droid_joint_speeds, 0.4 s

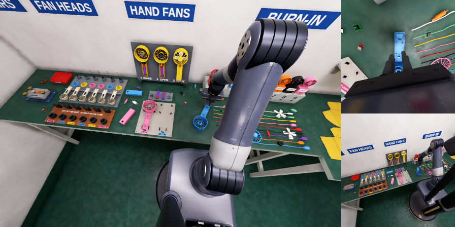R joints 3 42 98 0 41 -1, 476 -23 84, 0 0 -100, -5 -100 0, 21. Torso joints 535. Base. Camera 7 161 743, 49 6 -87, 11 -99 0

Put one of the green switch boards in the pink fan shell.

[0.51, 0.14, -0.18, 0.02, 0.05, -0.50, 0.81, 0.000, 0.000, 0.000, 0.000]
